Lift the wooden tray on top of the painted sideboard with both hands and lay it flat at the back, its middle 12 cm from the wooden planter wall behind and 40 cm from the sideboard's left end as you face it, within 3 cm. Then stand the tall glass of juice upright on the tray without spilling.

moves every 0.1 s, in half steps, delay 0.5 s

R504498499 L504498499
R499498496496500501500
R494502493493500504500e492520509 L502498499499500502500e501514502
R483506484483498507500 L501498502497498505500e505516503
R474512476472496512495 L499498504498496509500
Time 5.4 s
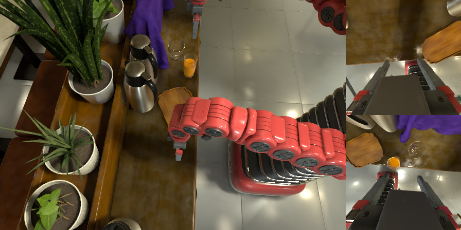C566 R525687432500600500508500600080e574619432 L506707307500600500508500600080e554631294

R466516470463496515500 L500498506495494512500
R460518464457496519496 L500498508496492516495
R466514468461496517500e495536539 L500496508496492516500e523518508
R473510472468496513500e494524529 L500496508498494513500
R482506482478498511500 L500496508499496511500
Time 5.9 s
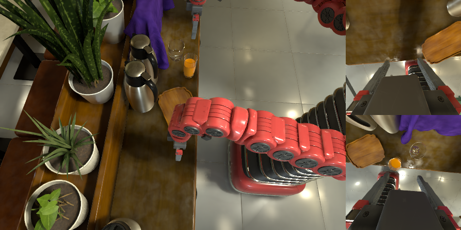C566 R523688431499600497507504600080e574621434 L506707307499600500507500600080e555633294

R487504485484498509500 L498496509498498509500
R490502488486498508500 L483486521498506513500
R492502488488498508500 L475478528496510516500
R490502488487498506500 L483482520498504513500
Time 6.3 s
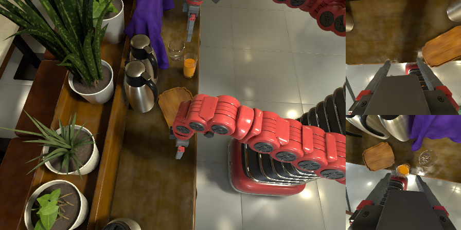C566 R517691426491597477504524597071e573629439 L506707308493600497504503600075e558634294

R488504487486498508496 L509502495497490505497
R481506478477498513500e499512519 L519512486500482506500e529648600
R472510468468498518491e501524527 L519512493499482513500e537658635
R466510462461496522500e500542527 L516510504497482520497e545642662
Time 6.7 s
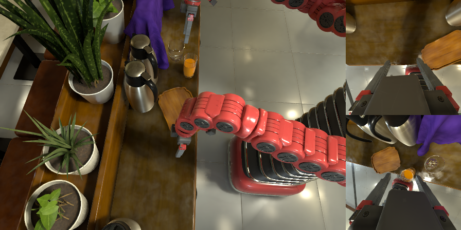C566 R515692424487593466501534594071e573632442 L505706310487599496502505600075e561636295

R464514462455496525494e496572524 L529528494497474518493e553628664
R466514460456496527500 L541538490497468518500e561606653
R469516457456496527492 L541534492494472516496e554576628
R470514454456498529500 L526518503493478519500e546554601
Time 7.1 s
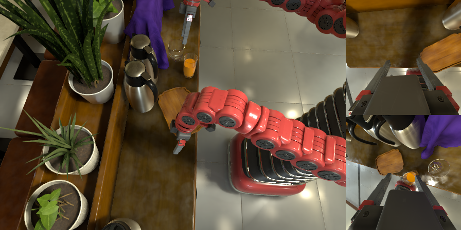C566 R513693422484590459498542591067e573636444 L503705311482598494502506600072e562639297

R471518450459500533491 L513504511493482521494e536542583
R470522446462502536500 L509500516494484523500e534540575
R475532441471506537497 L510498520496484522495e536540569
R480538439486512537500 L509496523496484524500e539540564
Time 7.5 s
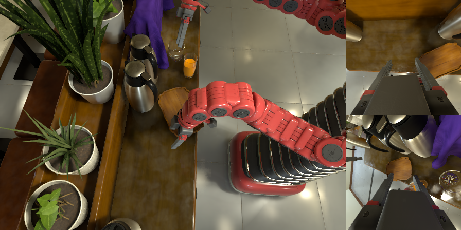C566 R507695416475576440491560580056e573644448 L502704314470595493495506600065e568656318

R486538437504520536500e546634399 L511496522498484523494e541534557
R491532446519526530500e544610371 L513500523498484523500e547530553
R491520463530530525500e535576355 L517500524500484523494e550532552
R493512477536532517500 L520502527502482522500
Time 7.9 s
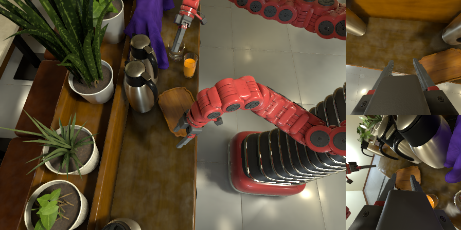C566 R502698409465556425479573565039e574659449 L505706316462592488484506598055e575663333

R498516486541532511500 L523506531502482522500
R499520490543530506500 L533512536504482520500
R502518491545528504500 L538514539503484518500
R504518491546526501500 L543516542502486514500
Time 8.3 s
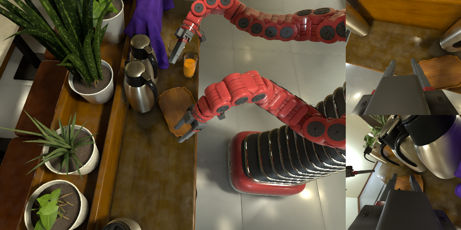C566 R499705400451547427470570565036e580680436 L506706319452586483475505597044e581669342

R504514491546526499500 L547518539501490510497
R503512489548526499500 L544516535500494506497
R502510491548524499500 L540514530497498503497
R500506494546522499500 L535510527
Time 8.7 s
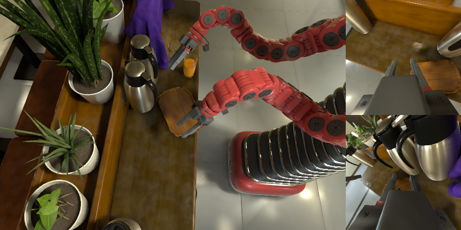C566 R498708397436555446477553581036e583687414 L509707324444581480466500594038e590673349

R500502494541520499500 L530510525496502499500
R501500496535518500500 L525508520496504499500
R501498496529516500500 L521508517
R501498498523512500500 L518504511498504499500
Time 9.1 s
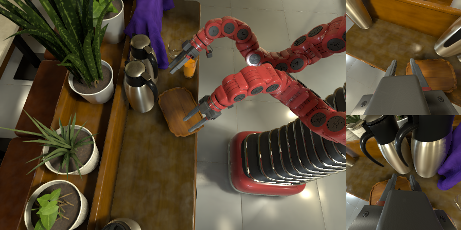C566 R499711396431565469489533594036e585690398 L515710330440577477460496592036e600677356

R501498498516508499500 L513502509
L507500504498502499500
R502498499
hold
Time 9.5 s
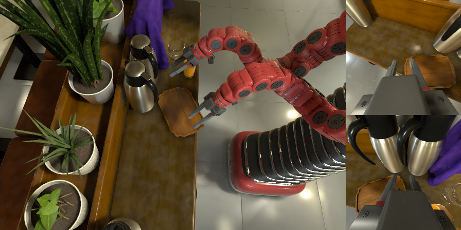C566 R499712396429570492500511599036e586691388 L520712334440576476461498592035e606679359

hold
hold
hold
R503496497 L504496499
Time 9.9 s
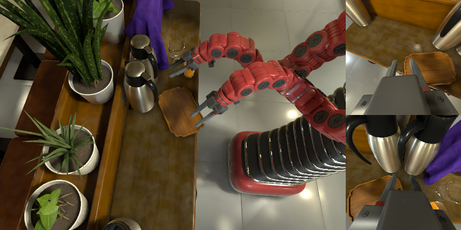C566 R499713395429571503505501600036e587692383 L522713336440576476463499593035e608680360

hold
R503496497
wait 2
R502498499
R502506499e497508497 L504506499e498508499
R502520499e497522497 L504520499e498522499
R502538499e498540499 L504538499e498540499
